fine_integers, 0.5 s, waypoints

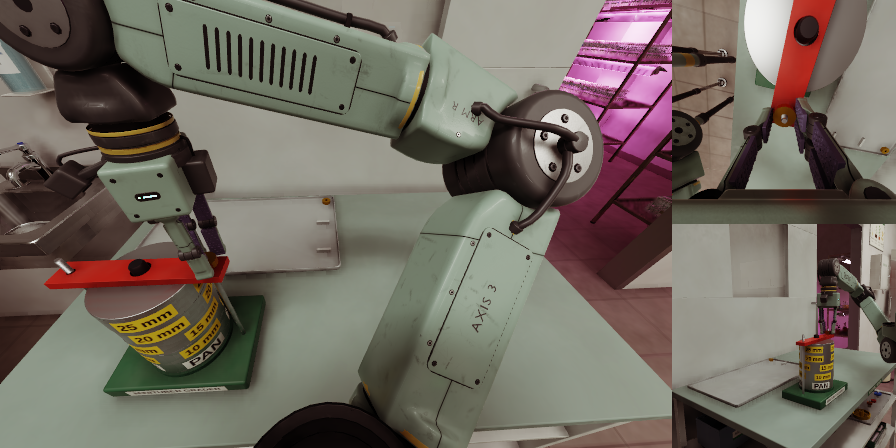R 465 160 252, 0 0 -100, 97 23 0, 28. Base. Head -3 40. Camera 241 -4 488, 76 -4 -64, -5 -100 0
46468,16046,25212,19463,24656,-32,2842,0,0,0,-498,6986

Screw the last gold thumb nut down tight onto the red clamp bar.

46468,16046,26012,19439,24674,-34,3670,-36,4,0,-518,6982
